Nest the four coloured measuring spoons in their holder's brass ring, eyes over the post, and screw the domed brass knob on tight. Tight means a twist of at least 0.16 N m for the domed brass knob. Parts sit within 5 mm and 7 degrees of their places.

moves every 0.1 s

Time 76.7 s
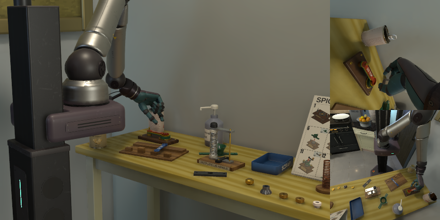C511 R494606731554580473552493585014t515526625i515569626m507542571r490541564l479539558e459485681

R500497474500474499500m500501502r500500502l500500501
R500500474500474499500
R500502474500474499500
R501503474500474499500m499501501
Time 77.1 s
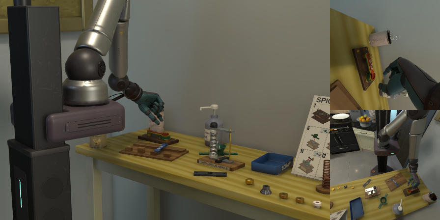C511 R494606724560579489527493596015t515526625i515569626m507542573r490540566l479539559e462481676

R501504474500474499500m499501501
R501504474500474500500m500501501
R500504475501474500500
R500503475501474500500
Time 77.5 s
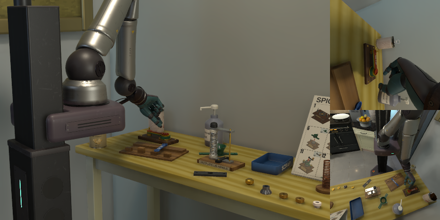C511 R495607717562579506499493600015t515526625i515569626m506543574r490540566l479539559e470480671

R500503475501474499500m500500501
R501503475501474499500
R501504475501473499500
R501504475500473500500
